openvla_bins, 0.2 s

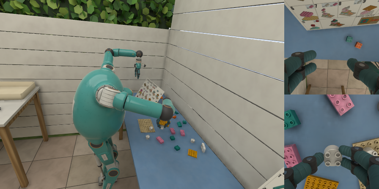R 171 268 1239, -9 90 43, -100 -9 -1, 24, tips 0 -21 145, 12 19 146, -12 21 147. L -50 -194 1565, -9 90 42, 24 43 -87, 50, tips 0 34 146, 12 -33 147, -12 -33 147. Base. Camera 827, 9 -90 -42

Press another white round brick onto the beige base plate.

91 109 128 129 115 123 17 128 130 127 128 126 127 128 126 127 128 128 128 128 128 128 102 128 128 128 128 128 128 128 128 128 128 128 128
